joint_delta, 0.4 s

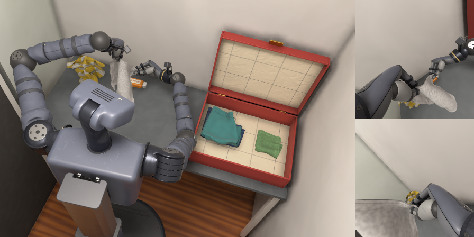R joints 44 9 -28 64 92 -56 13, 633 53 217, -33 91 -26, 94 34 0, 0, tips 15 39 125, 21 52 126, 5 51 125, -12 47 122, -28 49 109. L joints 101 37 -79 107 70 -87 63, 554 103 372, 1 0 -100, -99 10 -1, 0, tips 14 -40 125, 20 -52 126, 4 -54 126, -13 -47 122, -27 -49 110. Torso joints 734. Base. Camera -425 -290 1484, 55 6 -83, 20 -98 7

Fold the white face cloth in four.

Rt504536481i498478490m500492496r500501500l500500500 Lt505465483i499521491m501510495r500500500l500500500 B500500500
